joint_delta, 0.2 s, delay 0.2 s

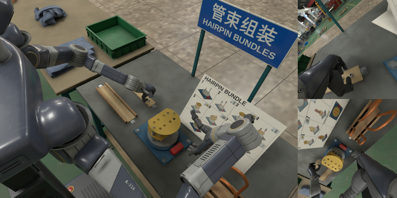R joints 71 73 -73 75 105 -103 99, 453 -311 302, -1 95 -30, -7 -30 -95, 96, tips 15 -36 106, 21 130 107, 4 131 108, -12 130 105, -30 124 85. L joints 21 56 -101 65 21 -56 82, 578 86 27, 0 0 -100, -99 -16 0, 12, tips 17 -28 106, 17 -66 107, 6 -44 74, -10 -40 66, -21 -39 60. Torso joints 735. Base. Camera 71 -527 942, 42 50 -76, 77 -63 1

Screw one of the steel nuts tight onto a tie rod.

Rt500500500i500499500m500499500r500499501l500501499 L488475499456476539507500t500500500i500500500m499500500r500500500l500500500 B500500500
